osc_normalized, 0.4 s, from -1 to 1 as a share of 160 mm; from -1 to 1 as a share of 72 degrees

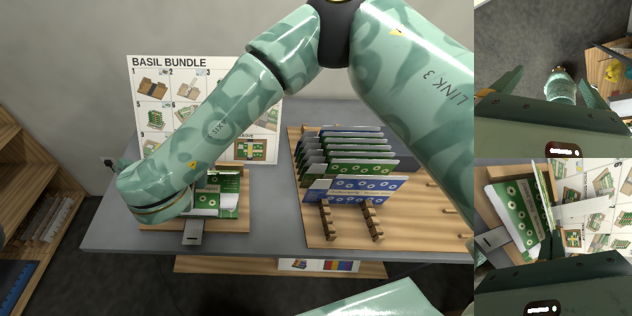R 438 1 139, 62 -19 -76, 73 -22 65, 2. L 310 586 101, -6 -5 -100, 67 -74 0, 110. Base. Head -15 50. Camera 135 -20 536, 62 -17 -77, -26 -97 0

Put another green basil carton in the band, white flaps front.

[0.015, 0.003, -0.030, -0.002, 0.001, 0.000, 0.38, 0.000, 0.000, 0.000, 0.000, 0.000, 0.000, -1.00, 0.000, 0.000, 0.000, 0.000, 0.000]
